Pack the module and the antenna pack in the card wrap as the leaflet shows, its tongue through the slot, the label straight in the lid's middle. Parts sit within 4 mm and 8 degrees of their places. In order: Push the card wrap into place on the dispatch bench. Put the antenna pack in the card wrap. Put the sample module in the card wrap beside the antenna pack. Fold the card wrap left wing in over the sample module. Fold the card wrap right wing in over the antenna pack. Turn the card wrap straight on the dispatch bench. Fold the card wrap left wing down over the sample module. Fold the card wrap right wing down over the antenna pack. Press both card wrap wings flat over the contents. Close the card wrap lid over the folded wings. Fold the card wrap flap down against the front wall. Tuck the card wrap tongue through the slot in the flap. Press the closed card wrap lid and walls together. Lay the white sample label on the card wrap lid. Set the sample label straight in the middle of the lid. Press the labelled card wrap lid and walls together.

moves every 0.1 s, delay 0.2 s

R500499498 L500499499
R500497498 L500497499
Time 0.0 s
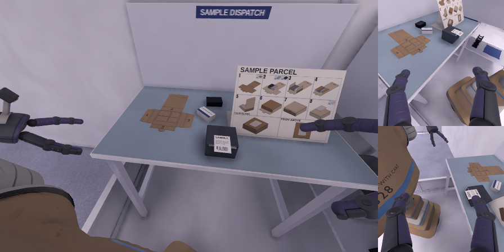C541 R550544284422558523530503595126t500426646i500574647e623503209 L424569320575555538551489415126t500575646i500426647e372552241 E530541

R500493499e503500502 L500492498e500488496
R500487499e505497503 L500486498e500478494
R501481498e504491503 L501481498e500472494
R501476498e503487502 L501476499e500471495
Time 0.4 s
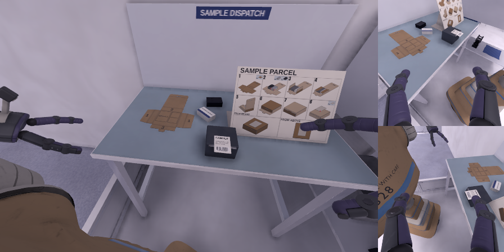C541 R550544284422558523530503595126t500426646i500574647e624504209 L424569320575555538551489415126t500575646i500426647e372551241 E530541

R500472499e502485502 L500472499e500470496
R500476499e501485502 L500476498e500475498
R500478498e501482501 L500477499e500478498
R500478498e500480500 L500478499e500478499
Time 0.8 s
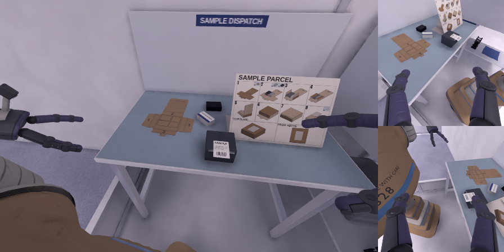C541 R550542284422558523530503595126t500426646i500574647e625508211 L424567321575555538551489415126t500575646i500426647e373547239 E530541

R500479498e500480500 L500479499e500479499
R500480499e500480500 L500480498e500479499
R500480499e499479500 L500479498e500479499
R500479499e499479499 L500479499e500479499
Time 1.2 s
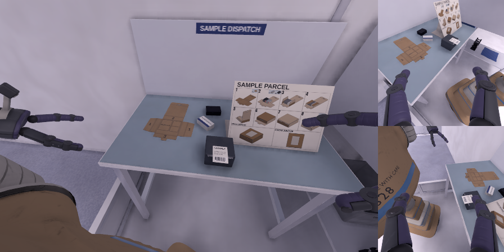C541 R550542285422558523530503595126t500426646i500574647e625509211 L425567321575555538551489415126t500575646i500426647e373546239 E530541

R500480498e500481499 L500480499e500480499
R501481498e500481499 L500480498e500481499
R501480498e500480499 L500479498e500480499
R500478498e500479500 L501478498e500479499
